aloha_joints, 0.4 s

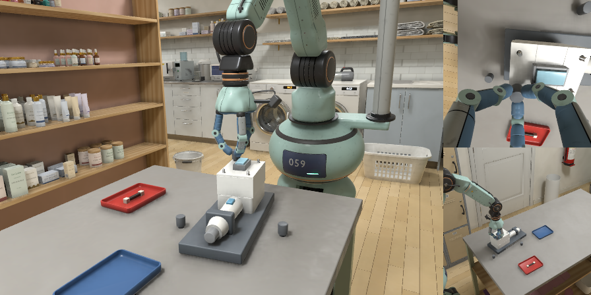R joints 7 18 111 2 42 8, 432 -59 934, 1 0 -100, 96 -29 1, 14, tips 0 -15 146, 12 8 145, -13 8 145. Torso joints 256. Base. Camera 1119 284 1145, -84 -47 -26, -48 88 -3
[0.130, 0.317, 1.935, 0.027, 0.728, 0.145, 0.10, 0.000, -0.015, 0.146, 0.012, 0.008, 0.145, -0.013, 0.008, 0.145, 0.256, 0.000, 0.000, 0.000]

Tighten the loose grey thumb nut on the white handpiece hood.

[0.133, 0.312, 1.940, 0.032, 0.730, 1.096, 0.00, 0.000, -0.003, 0.139, -0.002, -0.002, 0.136, 0.001, -0.003, 0.136, 0.256, 0.000, 0.000, 0.000]
